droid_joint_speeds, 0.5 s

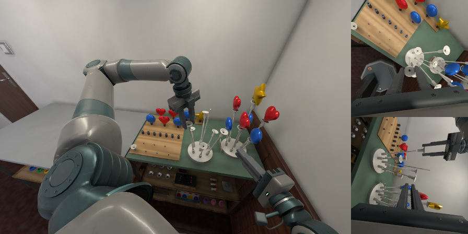R joints 10 2 -24 138 -141 66 -106, 500 86 240, 52 84 -12, 7 10 99, 9. L joints 111 71 -94 136 99 -88 -33, 450 324 280, 19 -8 -98, 97 -14 20, 37. Torso joints 703. Base. Head 46 38. Camera 114 64 650, 54 57 -62, 72 -69 0

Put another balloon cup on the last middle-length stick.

[0.00, 0.00, 0.00, 0.00, 0.00, 0.00, 0.00, 0.92, -0.01, -0.01, -0.01, 0.01, -0.03, 0.01, 0.02, 0.71, 0.000, 0.000, 0.000, 0.000, 0.00, 0.00]
